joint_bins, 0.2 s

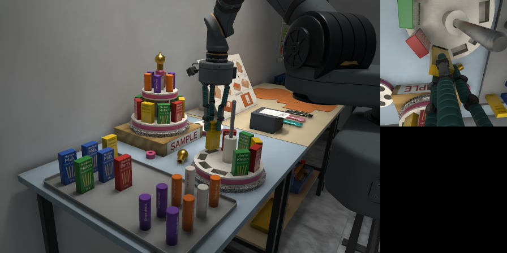R joints -22 59 48 88 -13 51 89, 544 -192 132, 0 0 -100, -66 75 0, 26. Torso joints 792. Base. Camera 103 573 447, 53 -77 -34, -82 -58 4

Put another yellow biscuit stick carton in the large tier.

128 128 130 128 128 127 129 45 128 128 128 128
